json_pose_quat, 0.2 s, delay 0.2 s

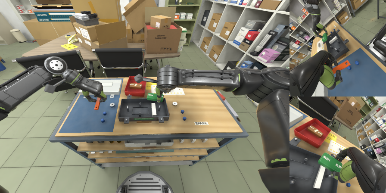R 481 -78 102, 0 0 -100, 98 -19 0, 37, tips 15 20 124, 24 73 126, 6 73 125, -10 43 56, -22 41 51. L 449 237 96, 0 0 -100, -3 100 0, 6, tips 17 -33 106, 18 -62 108, 6 -45 63, -10 -43 56, -22 -42 50. Base. Head 0 46. Camera 104 1 497, 69 0 -72, 0 -100 0
{"right": {"position": [0.481, -0.078, 0.102], "rotation": [0.003, 0.771, 0.637, 0.000], "gripper": 0.037, "thumb": [0.015, 0.020, 0.124], "index": [0.024, 0.073, 0.126], "middle": [0.006, 0.073, 0.125], "ring": [-0.010, 0.043, 0.056], "little": [-0.022, 0.041, 0.051]}, "left": {"position": [0.449, 0.237, 0.096], "rotation": [0.002, 0.014, -1.000, 0.001], "gripper": 0.006, "thumb": [0.017, -0.033, 0.106], "index": [0.018, -0.062, 0.108], "middle": [0.006, -0.045, 0.063], "ring": [-0.010, -0.043, 0.056], "little": [-0.022, -0.042, 0.050]}, "base": [0.000, 0.000, 0.000], "head": [-0.002, 0.803]}

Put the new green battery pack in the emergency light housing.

{"right": {"position": [0.452, -0.004, 0.092], "rotation": [0.001, 0.701, 0.713, 0.001], "gripper": 0.023, "thumb": [0.020, 0.062, 0.108], "index": [0.022, 0.050, 0.119], "middle": [0.005, 0.051, 0.117], "ring": [-0.011, 0.042, 0.057], "little": [-0.021, 0.041, 0.052]}, "left": {"position": [0.449, 0.238, 0.096], "gripper": 0.000, "thumb": [0.017, -0.036, 0.104], "index": [0.019, -0.058, 0.106], "little": [-0.021, -0.042, 0.050]}}
